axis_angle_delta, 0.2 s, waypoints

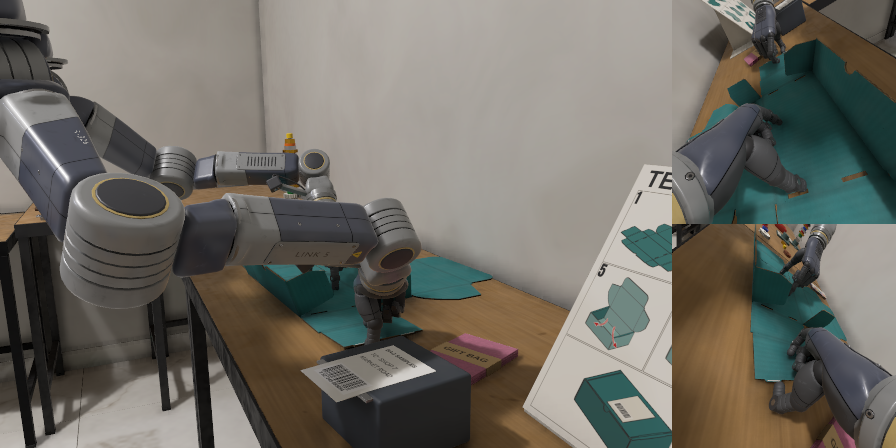R 524 -241 760, 6 13 -99, 37 92 14, 29, tips 17 17 107, 16 78 107, 7 43 74, -10 40 66, -22 39 60. L 559 50 774, -18 -4 -98, -14 99 -1, 67, tips 16 10 123, 15 -101 125, 6 -44 75, -10 -40 66, -21 -39 60. Base. Camera 188 -967 1095, 36 91 -20, 93 -37 -3

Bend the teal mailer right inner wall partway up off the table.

right position: 0.1 0.9 -0.2; rotation: -0.03 0.85 0.52 0.1; thumb: -0.1 0.0 0.0; index: 0.0 -0.1 0.1; middle: 0.0 0.0 0.0; ring: 0.0 0.0 0.0; little: 0.1 0.1 0.0
left position: -0.2 0.2 -1.3; rotation: 0.92 0.37 -0.14 2.1; gripper: 5.3; thumb: -0.2 -0.3 0.0; index: 0.1 0.9 0.2; middle: 0.0 0.0 0.0; ring: 0.0 0.0 0.0; little: 0.0 0.0 0.0
base: 0.0 0.0 0.0
